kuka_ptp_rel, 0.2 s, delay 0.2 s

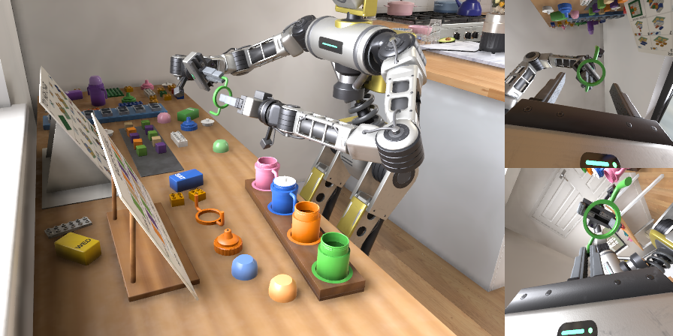R joints 47 52 -46 94 154 -78 41, 396 -120 250, -31 95 0, -51 -16 -84, 6. L joints 51 49 -77 125 138 0 82, 381 -33 201, 31 -95 0, 90 29 34, 84. Torso joints 388. Base. Camera 821 1077 543, -37 -83 -42, -92 40 1

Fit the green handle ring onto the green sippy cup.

R: PTP_REL {A1 0.02, A2 0.01, A3 -0.01, A4 0.11, A5 -0.04, A6 0.09, A7 0.06}
R: GRIP(0.4)
L: PTP_REL {A1 2.20, A2 -3.32, A3 -2.08, A4 -2.11, A5 0.02, A6 2.04, A7 -0.12}
